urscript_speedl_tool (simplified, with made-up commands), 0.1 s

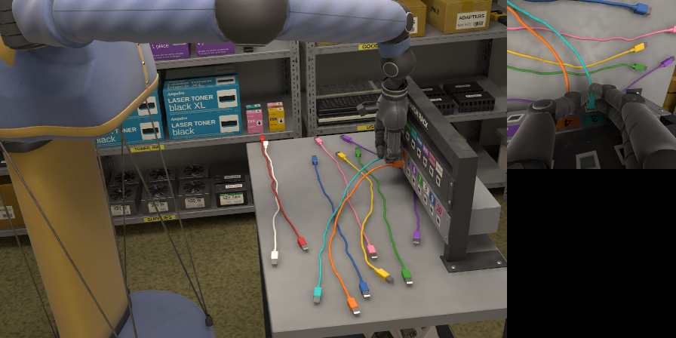R 287 721 1329, 0 98 22, -2 -22 98, 4, tips 0 -16 176, 15 5 177, -15 16 179. Base. Camera 802, -3 49 87, 100 7 0

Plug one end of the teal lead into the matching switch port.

speedl(in_tool([-0.024, 0.004, 0.001, 0.12, -0.12, -0.03]), a=5)
rq_move(255)
set_thumb([0.000, 0.000, 0.000])
set_index([0.000, 0.000, 0.000])
set_middle([0.000, 0.000, 0.000])
set_base([0.000, 0.000, 0.00])
